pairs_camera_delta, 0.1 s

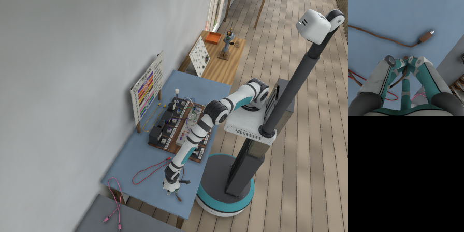R -18 470 1379, -4 66 75, -83 41 -39, 2, tips 0 -9 144, 8 -3 145, 5 7 144, -5 7 144, -9 -3 145. Base. Camera 2196, 4 -65 -76

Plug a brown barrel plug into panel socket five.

position x=+0 y=-1 z=-1 rotation rx=+0.1 ry=-0.2 rz=+0.2 grip=-2 thumb thumb_x=+0 thumb_y=+12 thumb_z=-7 index index_x=-18 index_y=+6 index_z=-12 middle middle_x=-11 middle_y=-15 middle_z=-12 ring ring_x=+11 ring_y=-14 ring_z=-12 little little_x=+17 little_y=+6 little_z=-13 | base forward=+0 left=+0 turn_left=+0.0
